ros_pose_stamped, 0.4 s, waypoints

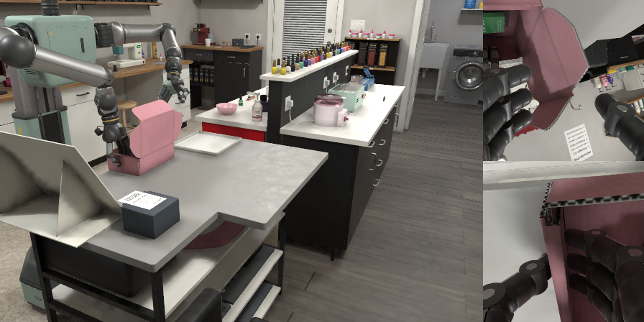R 490 -152 43, 17 0 -99, 0 100 0, 4, tips 0 -13 144, 23 8 146, 0 9 146, -23 9 146. L 535 139 213, 49 -71 -51, 87 36 33, 56, tips 0 38 145, 23 -36 147, 0 -36 147, -23 -36 147. Base. Camera 1508 -1204 588, -41 84 -36, 90 44 1
right_pose: {position: {x: 0.4900, y: -0.1525, z: 0.0429}, orientation: {x: -0.002, y: 0.996, z: 0.001, w: 0.087}}
right_gripper: {position: 0.0035}
right_thumb: {thumb_x: 0.0000, thumb_y: -0.0126, thumb_z: 0.1442}
right_index: {index_x: 0.0230, index_y: 0.0083, index_z: 0.1460}
right_middle: {middle_x: 0.0000, middle_y: 0.0086, middle_z: 0.1458}
right_ring: {ring_x: -0.0230, ring_y: 0.0091, ring_z: 0.1456}
left_pose: {position: {x: 0.5349, y: 0.1389, z: 0.2127}, orientation: {x: 0.548, y: 0.673, z: -0.141, w: 0.477}}
left_gripper: {position: 0.0557}
left_thumb: {thumb_x: 0.0000, thumb_y: 0.0376, thumb_z: 0.1449}
left_index: {index_x: 0.0230, index_y: -0.0360, index_z: 0.1467}
left_middle: {middle_x: 0.0000, middle_y: -0.0357, middle_z: 0.1468}
left_ring: {ring_x: -0.0230, ring_y: -0.0360, ring_z: 0.1466}
base: {forward: 0.0000, left: 0.0000, turn_left: 0.000}

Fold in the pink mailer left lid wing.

right_pose: {position: {x: 0.4890, y: -0.1522, z: 0.0359}, orientation: {x: -0.002, y: 0.997, z: 0.001, w: 0.083}}
right_gripper: {position: 0.0000}
right_thumb: {thumb_x: 0.0000, thumb_y: 0.0081, thumb_z: 0.1338}
right_index: {index_x: 0.0230, index_y: -0.0024, index_z: 0.1419}
right_middle: {middle_x: 0.0000, middle_y: -0.0025, middle_z: 0.1416}
right_ring: {ring_x: -0.0230, ring_y: -0.0007, ring_z: 0.1418}
left_pose: {position: {x: 0.5919, y: 0.1793, z: 0.1595}, orientation: {x: 0.456, y: 0.742, z: -0.220, w: 0.439}}
left_gripper: {position: 0.0571}
left_thumb: {thumb_x: 0.0000, thumb_y: 0.0384, thumb_z: 0.1449}
left_index: {index_x: 0.0230, index_y: -0.0359, index_z: 0.1467}
left_middle: {middle_x: 0.0000, middle_y: -0.0361, middle_z: 0.1469}
left_ring: {ring_x: -0.0230, ring_y: -0.0363, ring_z: 0.1467}
base: {forward: 0.0001, left: 0.0002, turn_left: 0.000}
